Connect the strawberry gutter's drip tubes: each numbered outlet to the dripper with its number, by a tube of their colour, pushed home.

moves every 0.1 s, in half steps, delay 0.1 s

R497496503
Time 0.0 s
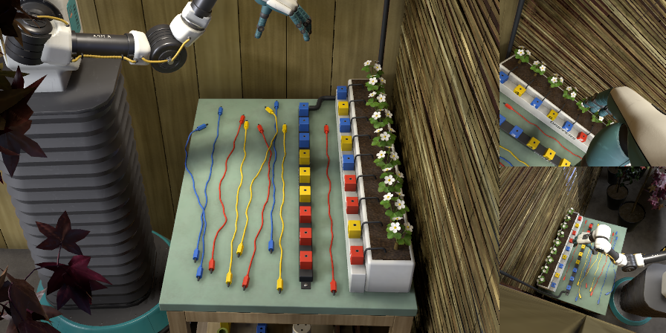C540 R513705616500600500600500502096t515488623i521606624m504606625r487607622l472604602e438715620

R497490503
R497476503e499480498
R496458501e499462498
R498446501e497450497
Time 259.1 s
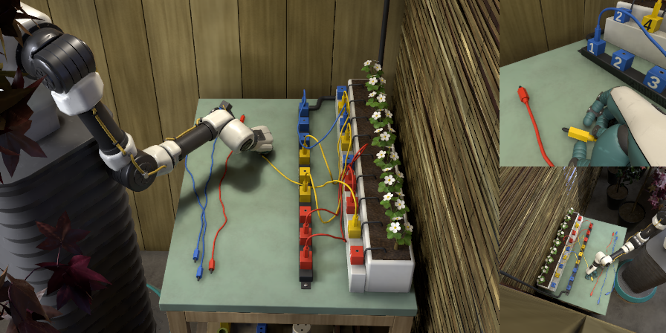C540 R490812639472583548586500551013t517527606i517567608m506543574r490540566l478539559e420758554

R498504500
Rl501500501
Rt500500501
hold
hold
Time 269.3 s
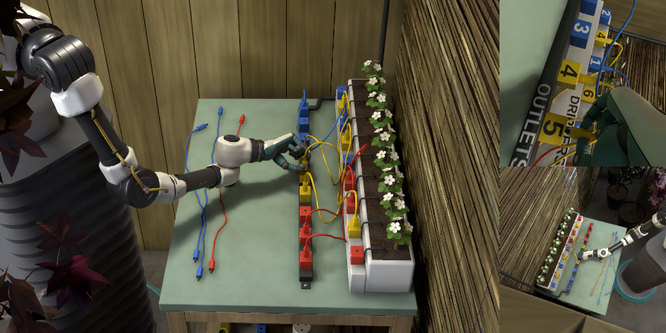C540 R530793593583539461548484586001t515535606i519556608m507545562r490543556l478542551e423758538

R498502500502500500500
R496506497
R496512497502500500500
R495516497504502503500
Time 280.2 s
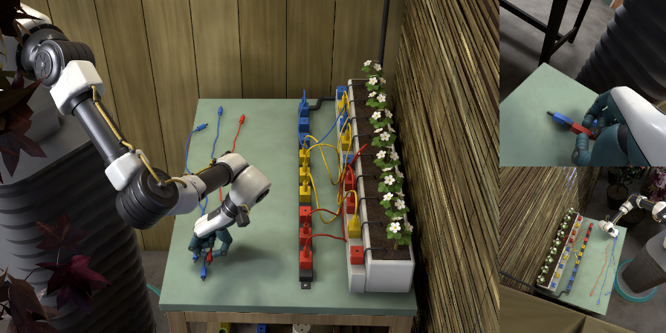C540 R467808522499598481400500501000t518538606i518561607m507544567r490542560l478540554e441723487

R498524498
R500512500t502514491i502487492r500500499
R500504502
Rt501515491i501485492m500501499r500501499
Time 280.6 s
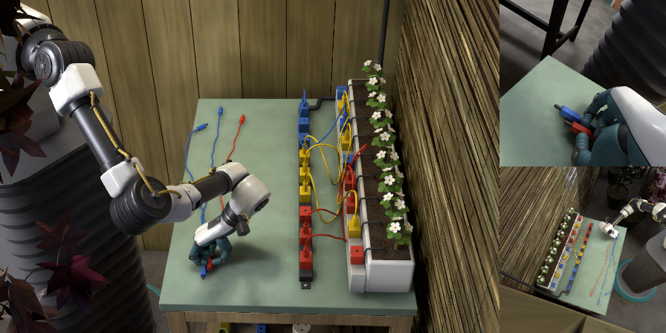C540 R467812521500598481400500501000t518538606i518561607m507544566r490542559l479540553e438728489

Rt502516490i503485492l500501499
Rt502517489i503484491
hold
Rt502518488i503483490m500500499r500500499
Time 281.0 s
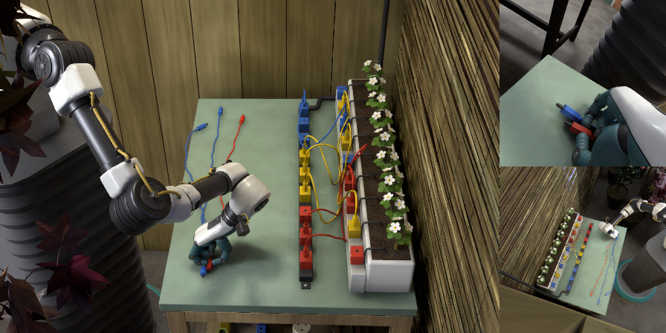C540 R467812521500598481400500501000t518539606i520561607m507545565r490542558l478541553e438728489

Rt502516490i501484491m500499500
Rt501506495i500491495m500499504r500499503l500500502
Rt500495499i500501499m500500506l501498505
Rt499490502i499504501m500500506r500498507l500499503
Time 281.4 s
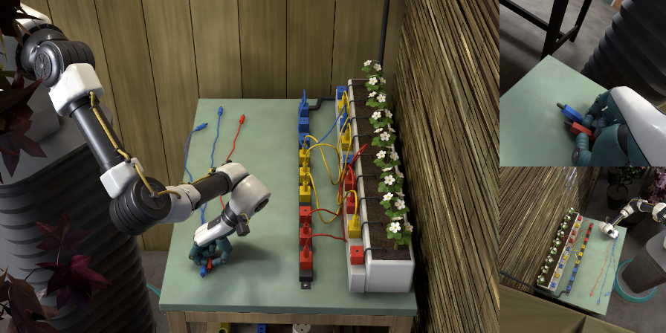C540 R467812521500598481400500501000t518537605i518561607m507544569r490541560l479540555e438728489

Rt500490503i499505501m500500502r500499505l500500502
Rt500494501i499505501m500500502r500499503l500500502
Rt500499499i499504501m500500502r500500502
Rm500500503r500500501
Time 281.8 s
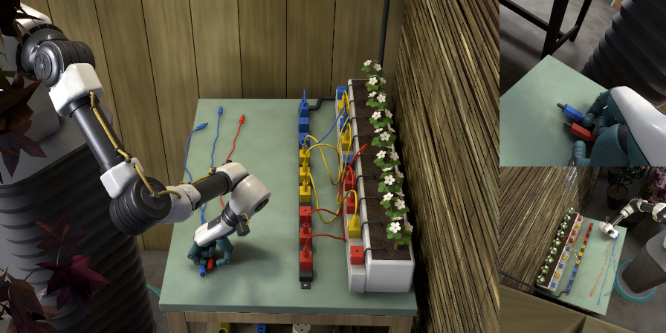C540 R467812521500598481400500501012t518528607i518565607m507544573r490540566l478540558e438728489

Rl500500501
hold
hold
Rt500505500i500496501l501499501
hold
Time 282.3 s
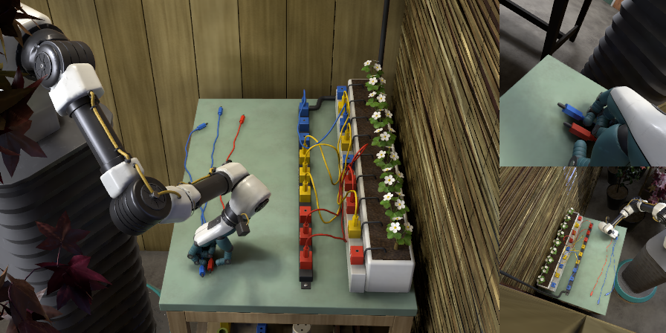C540 R467812521500598481400500501010t517530606i518565608m507544574r490540566l478540559e438728489

Ri500495500
Ri501495500
Rt500501500i501495500
Rt500497500i501495500
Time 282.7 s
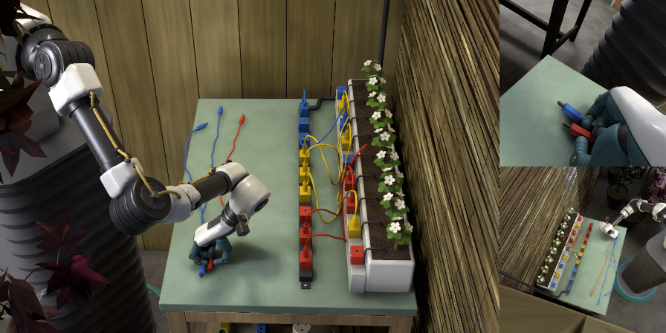C540 R467812521500598481400500501003t517534606i518559608m507544574r490540566l479539560e438728489

Rt500498500i500499500
Rt500503499i500496498m500500499r500500499l500500499
R500496502m500500498r500500498
R500492502t501504498m500500497l500501498
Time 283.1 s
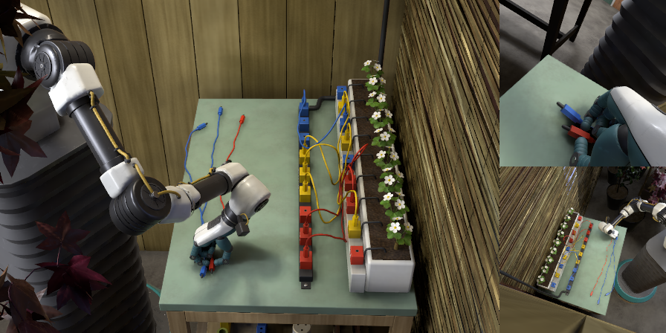C540 R467812521500598481400500501002t517533606i518557608m507544573r490540565l479539559e438728489

R500484502t501505498i501495498r500501498
R499474504m500500498r500501498
R500460508t500506497i501494497l500500499
R502446513t500507497i501493497m500500499l500500499
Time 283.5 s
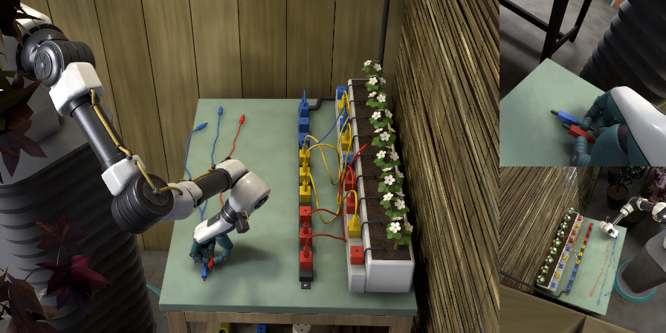C540 R467807522500598481400500501002t518534606i519557608m507544571r490541563l479540557e441722487

R501444515
R500452512t501509496i502492496m500500499r500500499l500500499
R498470508
R499484506t501510495i502491494m500500499r500500499
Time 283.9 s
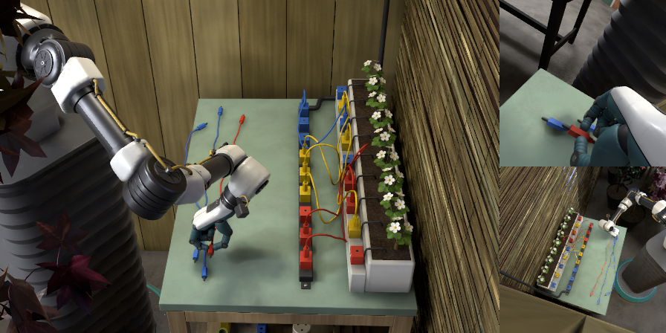C540 R467799524500598481400500501001t518534607i519557609m507544570r490541562l478540556e449710485

hold
Rt501511494i501489493m500500499r500501499l501500499
hold
Rt501512493m500500499r500500499
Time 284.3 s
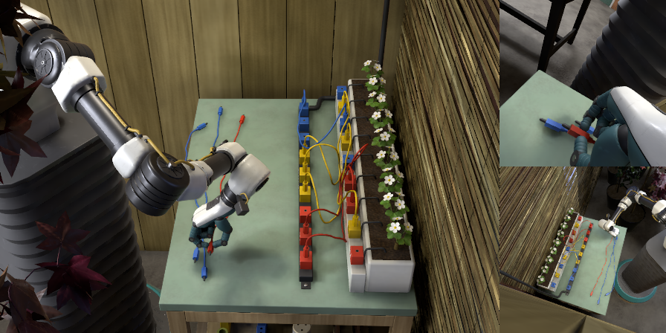C540 R467798524500598481400500501001t518534607i518556608m507544569r490541561l479540555e449709485

hold
Rt501514492i503488492m500500499r499500499l500500499
R500498502
Rt501515492i503486492m500500499r500501499l500501499
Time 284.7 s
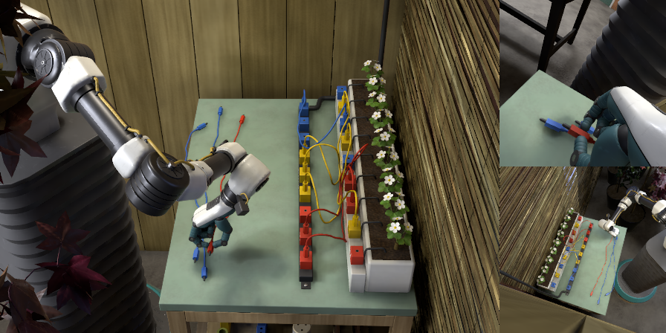C540 R467798524500598481400500501001t518534607i518556608m507544568r490541560l479540554e449709485

hold
Rt501516491i503485491m500500499
hold
Rt502517489i504485489m500500499r500500499l500500499
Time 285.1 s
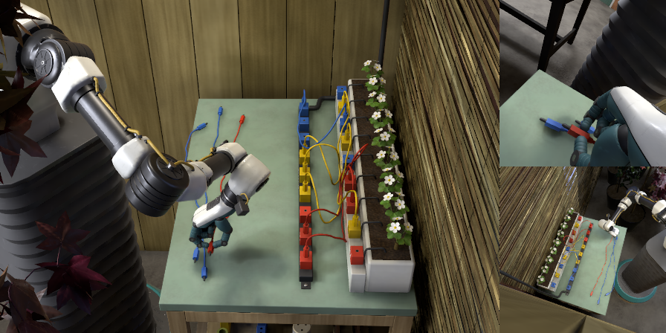C540 R467798524500598481400500501001t518534607i519556609m507544567r490542560l479541554e449710485

hold
Rt502518489i504484489m500500499
Rt502519488i504483488r499500499
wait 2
R495500503495506493500t502520487i504482487m500501499r500501499l500500499
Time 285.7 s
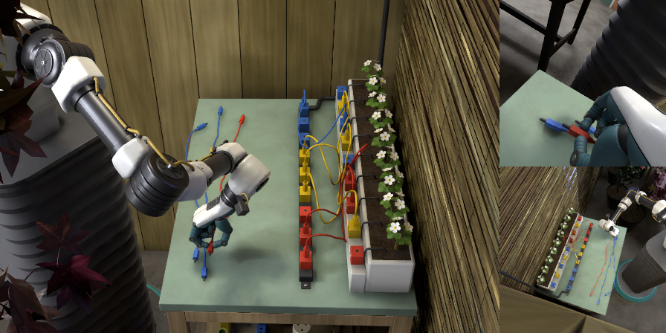C540 R467798524500598481400500501001t518534607i518556608m507544566r490542558l478541553e449710485

R491502506491512484500
R488506508484520470500t502521486i504481486
R488510508477528461500
R492510509475532454500t502522485i504480485m500500499r500500499l501501499
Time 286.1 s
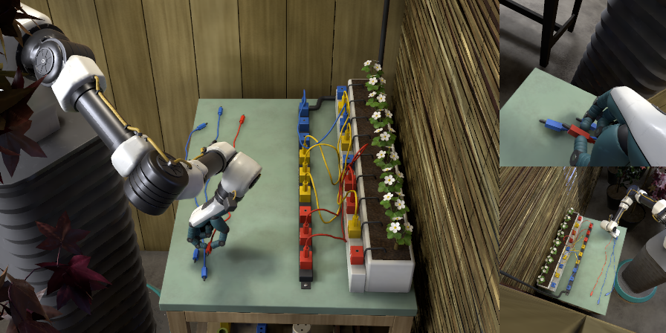C540 R466800524514594470403518513001t518534607i519556608m507545565r490543557l478541552e448708483

R500506510476534450500
R508498512476532448500t503523484i505479484
R518490514478530447500
R526480513481528445500
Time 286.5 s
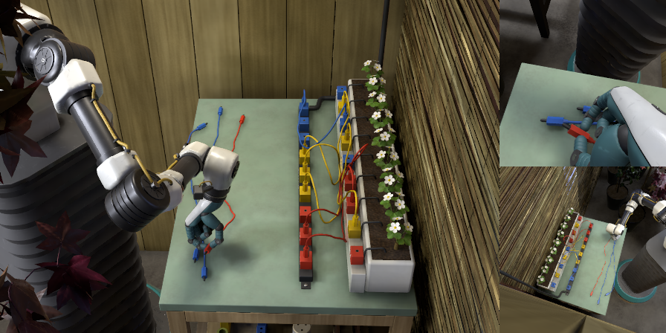C540 R468800525535579451420553527001t518535607i518556608m507545564r490543557l479542551e435721482

R536470513483526443500
R543460511485524442500
R549454510488524438500
R552446507492522439500
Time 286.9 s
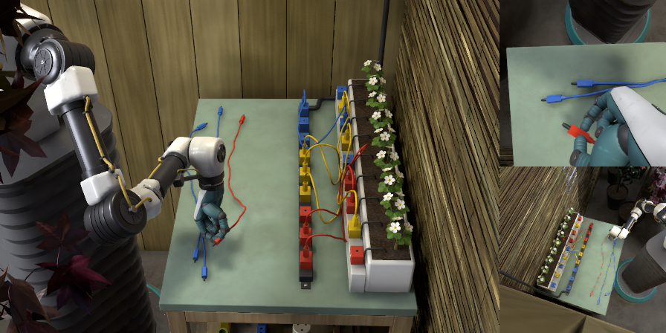C540 R477792526552557436452581533001t519535607i518556608m507545564r490543557l479542551e423735487

R556442503494520438500
R561436502499518436500
R560436504503516437500
R562432505507510436500
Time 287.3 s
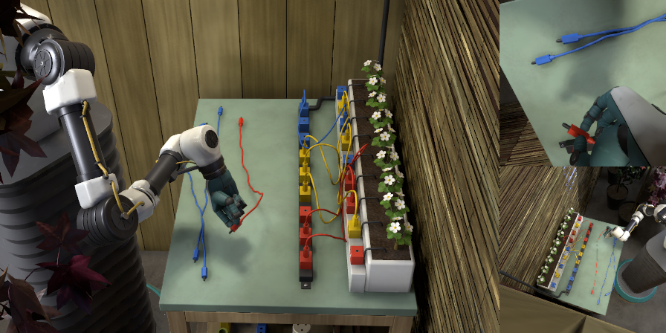C540 R488780526561532428495593537001t519535607i518556608m507545564r490543557l479542551e420739490

R564432507511508437500
R566434507515502438500
R568442508517500438500
R575454503521494439500
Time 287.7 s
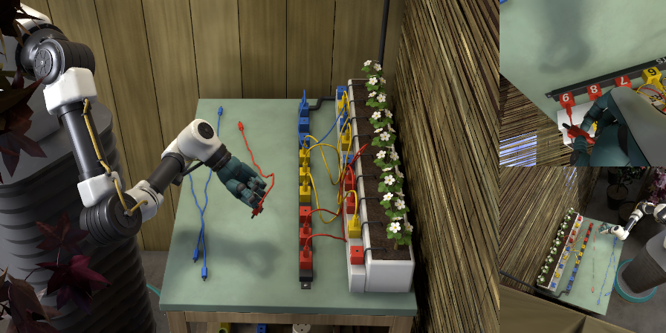C540 R502766527568511427535582545001t519535607i518556608m507545564r490543557l479542551e424733486

R580470496524490442500
R588492477525484446500
R594514458528482453500
R596528440530482461500
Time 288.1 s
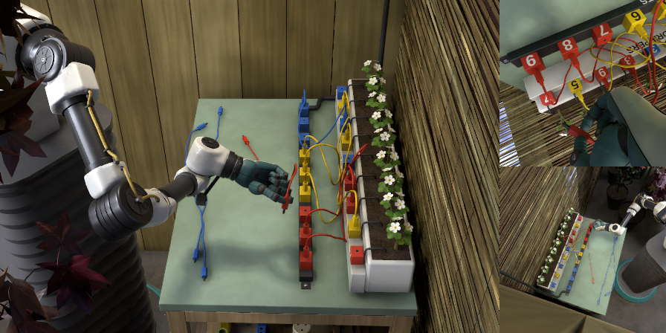C540 R519764523575497434556555561001t519535607i518556608m507545564r490543557l479542551e433719479

R593530433533482468500
R588524438536480475500
R581516451540478482500
R574512468543476490500t502525483i505478483m500500499r500501499
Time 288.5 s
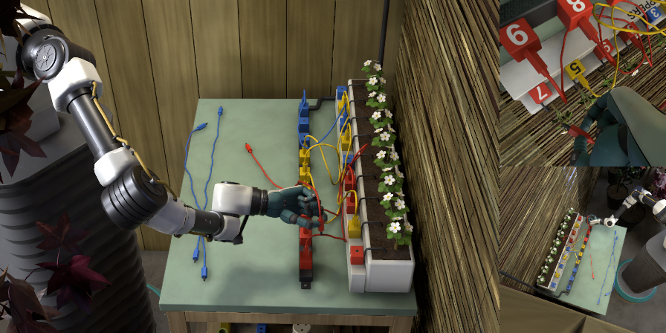C540 R538769511583497444555527579001t519535607i518556608m507545564r490543557l479542551e441710479

R567510481543476499500
R561510492542476506500
R548512496535480509500
R535512499526486511500
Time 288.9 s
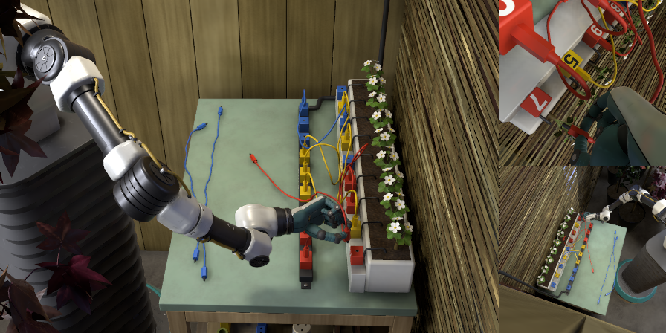C540 R551773509590512459541505591001t518535607i519556609m507545563r490543556l479542551e446709482

R518506502
R505498503507498504500
hold
hold
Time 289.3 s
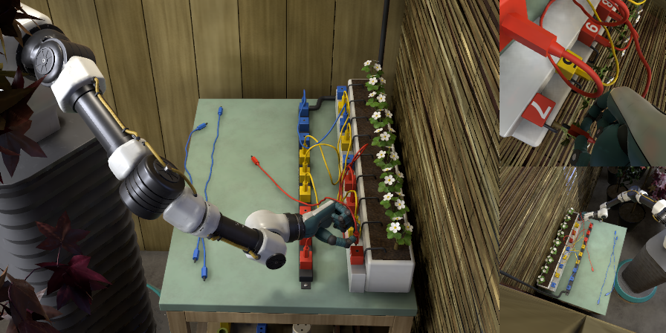C540 R553774508591518462539500592001t518535607i519557609m507545563r490543556l479542551e447709483

hold
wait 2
R497494505
hold
hold
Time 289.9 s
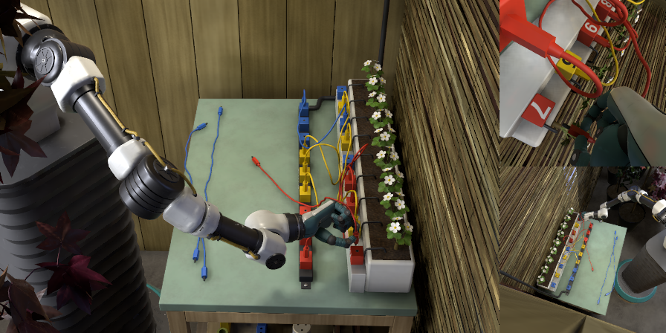C540 R553774509591518462538500592001t518535607i519557609m507545563r490543556l479542551e447709483

R497494504
hold
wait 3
R502496502497492504500
R504500503497484505500
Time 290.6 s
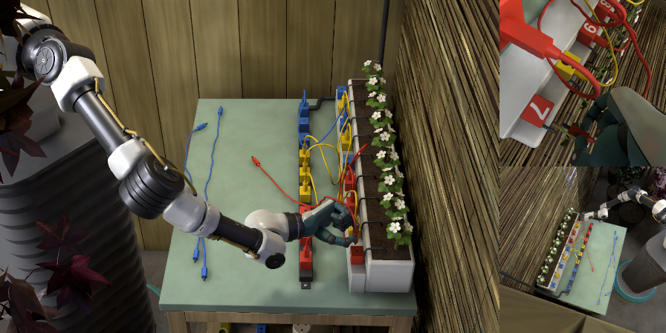C540 R553774509591518464537500593001t518535607i519557609m507545563r490543556l479542551e447708483

R505506503494480507500
R504514503496482507500
R504516501497488505500
R500518502
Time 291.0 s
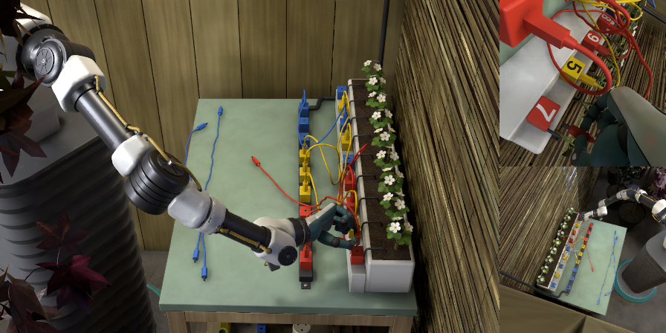C540 R555777509594521474526504597001t518535607i519557609m507545563r490543556l479542551e450708484

R497516504
R495512503
R497506504
R497504504
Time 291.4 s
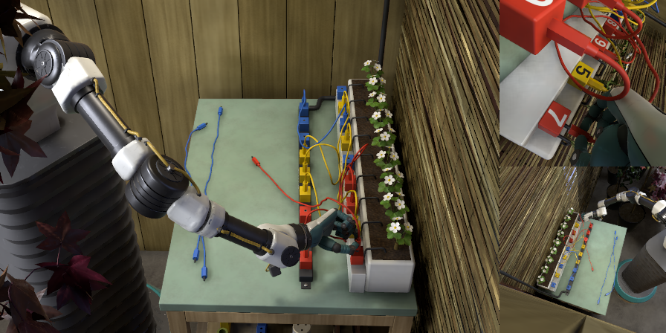C540 R555780509594521474525504597000t518535607i519557609m507545563r490543556l479542551e449711486

hold
hold
R498498502
hold
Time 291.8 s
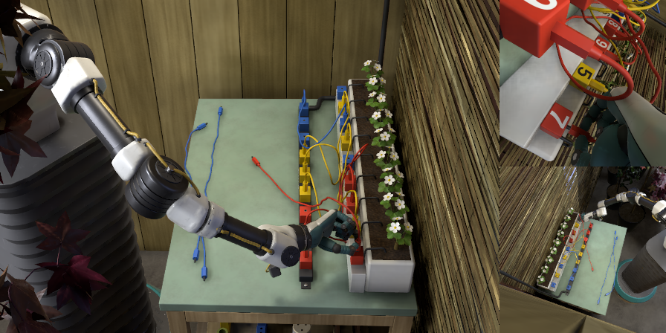C540 R555781509594521474525504597000t517536607i519557609m507545563r490543556l479542551e449712486

Ri505476482
hold
R496500501
R496506501502500498500
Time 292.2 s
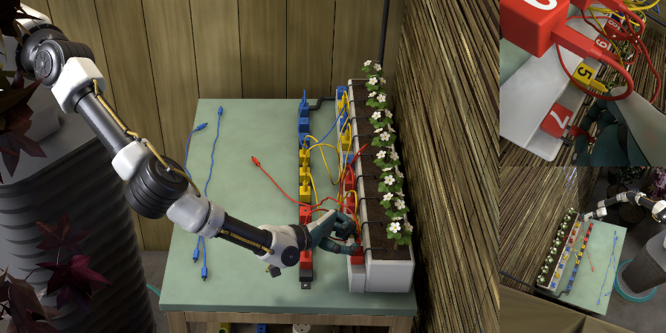C540 R555781509594521475525504597000t517535607i519557609m507545563r490543556l479542551e449712486

R496510499504500499500
R496516497504500499500
R495520497504500499500
R495522497504500499500
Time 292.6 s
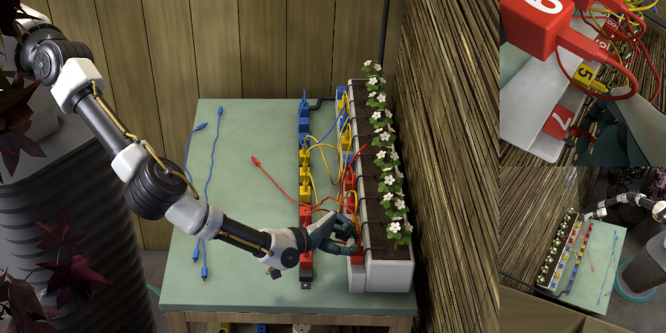C540 R555782509595521476525501597000t515536606i518557610m507545563r490543556l479542551e448715487

R495520497t506523485i506476480
R495514497502502500500
hold
R496514497
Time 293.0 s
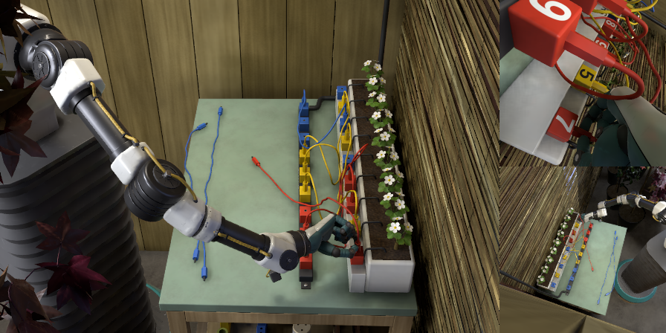C540 R555783509595520476525498597000t515536606i518557610m507545563r490543556l479542551e448717488

hold
hold
R496512497
R496508497499500504500
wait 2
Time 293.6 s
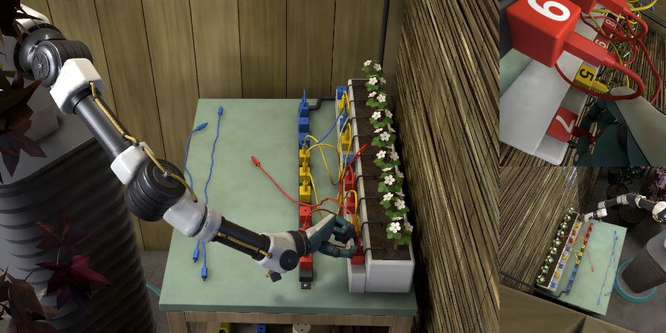C540 R555783509595522477524498597000t515536606i518557610m507545563r490543556l479542551e448716488

R496512497
R496516497498502502500
R496518497
R496522497
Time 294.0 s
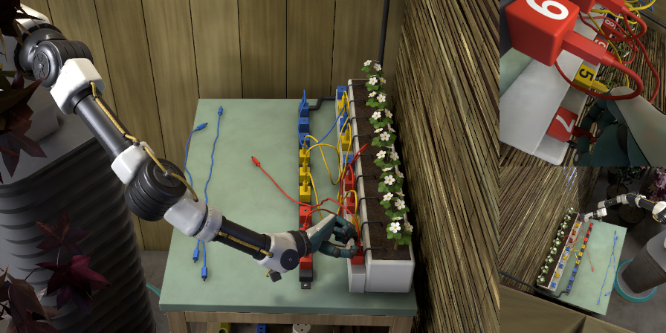C540 R555783509595522477524498597000t515536606i518557610m507545563r490543556l479542551e448717488

hold
hold
hold
R496514499t504513493i503486491
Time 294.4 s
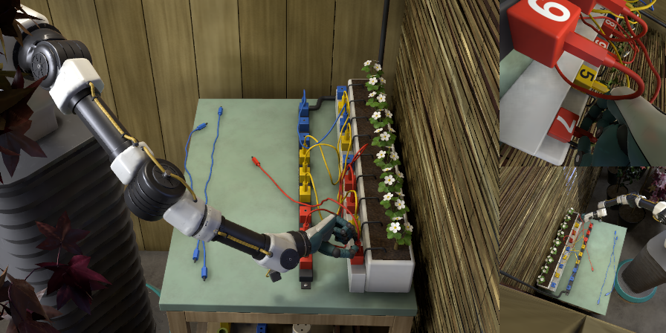C540 R555784509595522477524497597000t514536606i518557610m507545563r490543556l479542551e448717489

R496508499t501500500i500499500
R496500501t501498500i500502500
R495490503t501495502i500504500
R484478507t500489500i499511499m500499503r500499502l500499501
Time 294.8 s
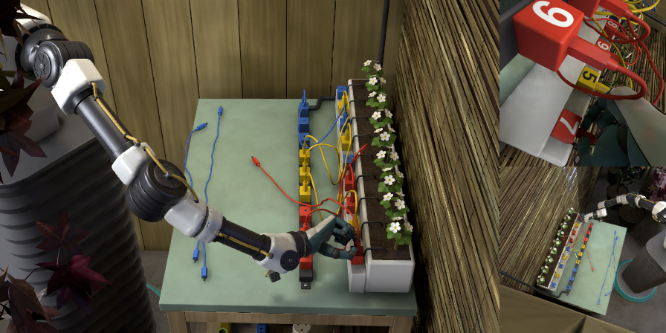C540 R555784509594523476525499597004t514534607i518559610m507545563r490543556l479542551e448716488

R469472512500500498500t502490500i499511498m500499507r500498505l501497503
R453464519505502497500t502497499i499505498m499498507r500499504l500498505
R444458523509506498500t503501500i500500499m499500506r500497504l500499503
R445452530515514497500i500498500m500500504r500498504l500500502
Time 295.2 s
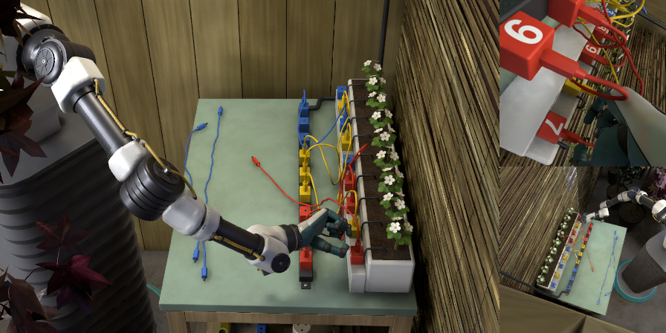C540 R547779512594523475527495596015t516526606i517568608m506543571r490541561l478539555e447707482

R449448539523520497500t501501500m500501503l500500502
R454446548529526496500i500499500m500500502r500500502
R446450564535534499500r500500502l501500502
R438458581540540502500l501500502
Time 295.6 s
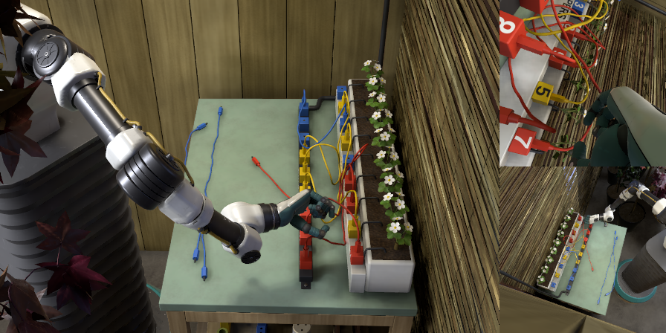C540 R537770520589528464543478588013t517527606i517567608m506543574r490540564l478539557e448699480

R436468595544542507500r500501501
R439480600543542511500r500501501l500500501
R442492604541538519500l500500501
R443502611542536523500
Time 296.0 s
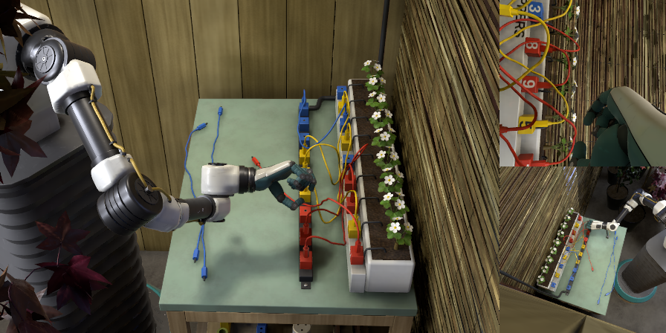C540 R524767538573548451567460562013t517527606i517567608m506543574r490540566l479539559e431726483

R444510615543530529500
R444518615544526535500
R446522614545520540500
R449526610546516542500
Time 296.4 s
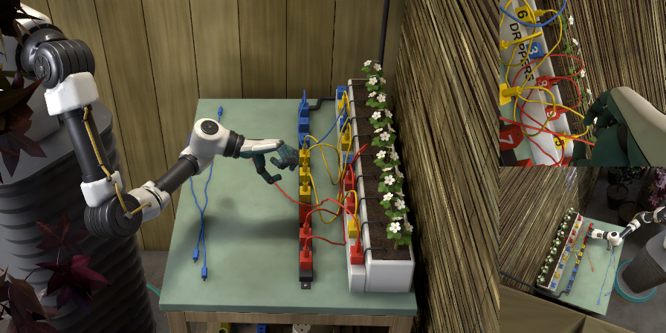C540 R512771561550576458586463535013t517527606i517567608m506543574r490540566l479539559e416753511

R453530609546508544500
R456534605546502544500
R459538602546496544500
R464542597546490542500
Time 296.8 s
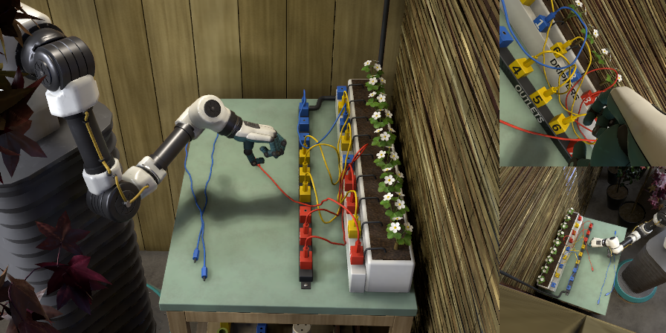C540 R502779583522596485595482524013t517527606i517567608m506543574r490540566l479539559e413760531

R469546594547484540500
R476552589547478538500
R486560581548474534500
R498568569547472530500
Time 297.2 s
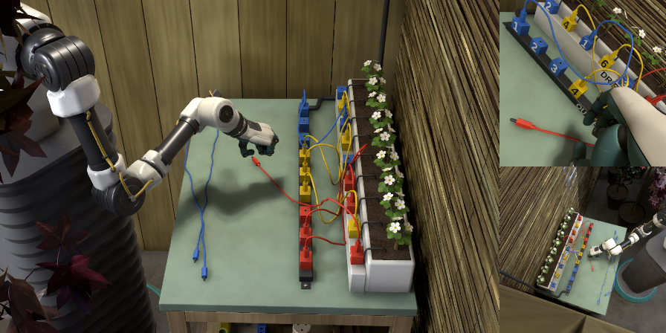C540 R496790603495598518594498534013t517527606i517567608m506543574r490540566l479539559e417759532

R506562548542476523500
R513546527531482517500
R510528510519490508500
R506510501
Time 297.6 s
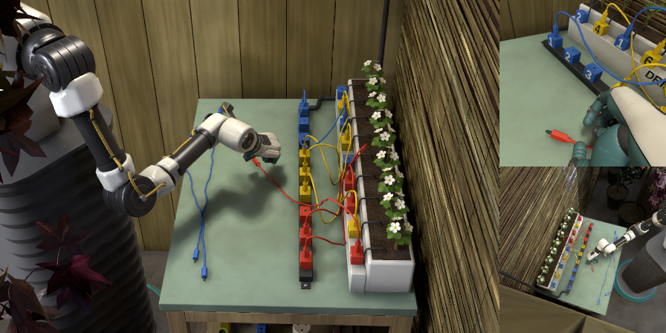C540 R497800611479591537588501547013t517527606i517567608m506543574r490540566l479539559e424757529

hold
R498498500500500500500
R498498500
R500498500
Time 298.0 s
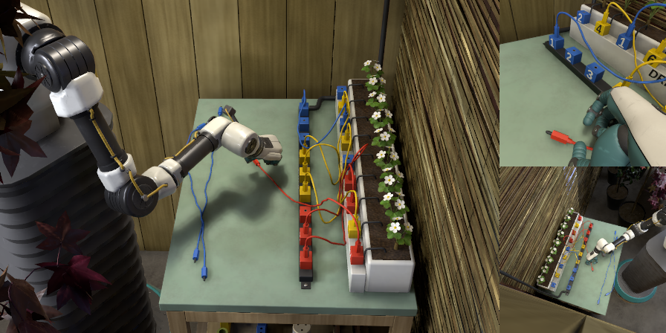C540 R497800610479590538588501547013t517527606i517567608m506543574r490540566l479539559e424756529

R500500502
R496508509
R490520518
R486536528502500498500
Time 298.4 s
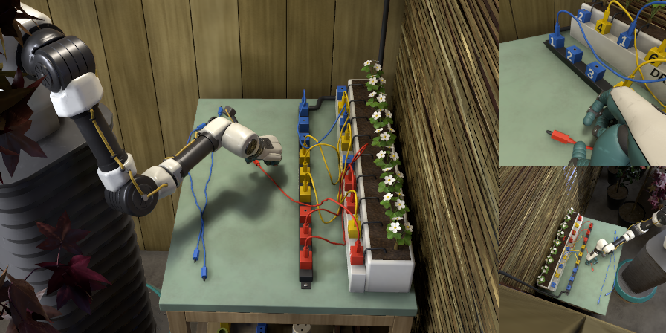C540 R497802612479590538588501547013t517527606i517567608m506543574r490540566l479539559e423757531

R483546531
R487544524
R493534515
R497522505
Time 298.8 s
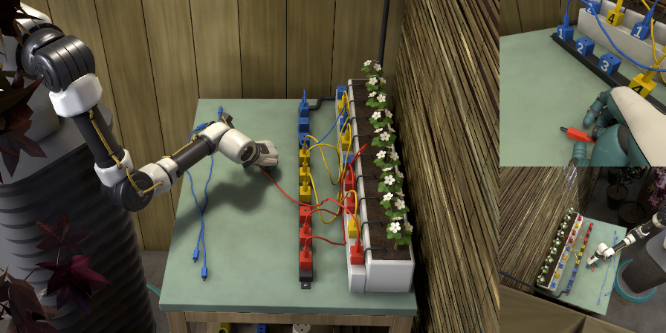C540 R494811617479590539588500547013t517527606i517567608m506543574r490540566l479539559e420759537

R500512502
R498504500
hold
hold
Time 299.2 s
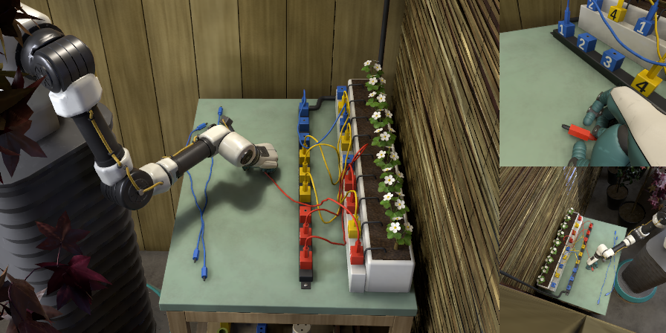C540 R495812617480590539588499547013t518527606i517567608m506543574r490540566l479539559e419759538

Rt500505500i501495500
hold
R498502500i501495500
Ri500495500
Ri500495500
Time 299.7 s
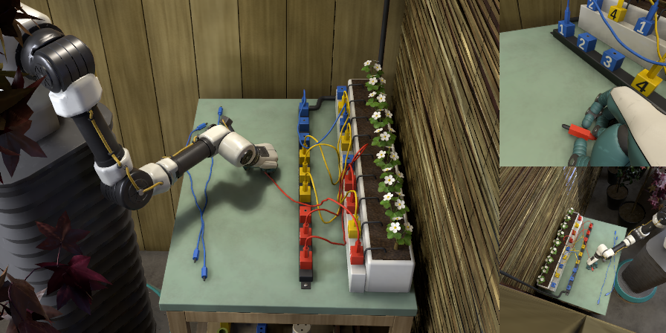C540 R494812617480590539588499547006t518532606i518561608m506543574r490540566l479539559e419759538

Rt499502500i500495500
Rt500499500i500499500
Rt501508496i502492495m500500499r500500498l500500499
Rt502517491i504485490m500500497r500500497l501500497
